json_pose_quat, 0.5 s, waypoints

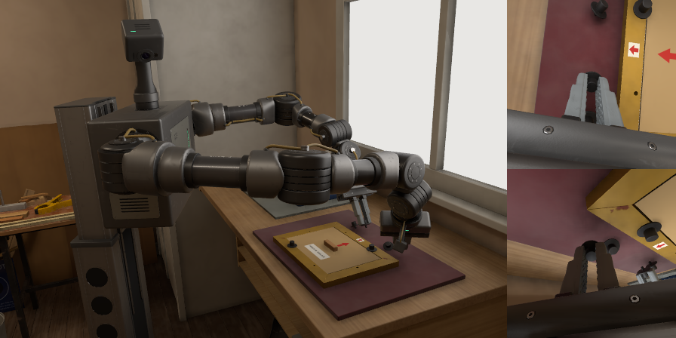R 704 -104 53, 11 55 -83, -98 18 -1, 12. L 643 52 53, 19 -52 -83, -94 -33 0, 12. Base. Camera 394 -1080 556, -6 96 -28, 100 5 -5
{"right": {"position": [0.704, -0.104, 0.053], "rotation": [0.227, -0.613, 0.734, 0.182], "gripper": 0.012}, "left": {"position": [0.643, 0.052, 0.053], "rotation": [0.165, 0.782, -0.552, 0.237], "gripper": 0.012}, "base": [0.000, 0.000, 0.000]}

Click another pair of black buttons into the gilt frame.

{"right": {"position": [0.550, -0.141, 0.079], "rotation": [0.086, -0.783, 0.615, 0.042], "gripper": 0.000}, "left": {"position": [0.588, 0.027, 0.080], "rotation": [0.012, 0.842, -0.539, 0.016], "gripper": 0.000}}
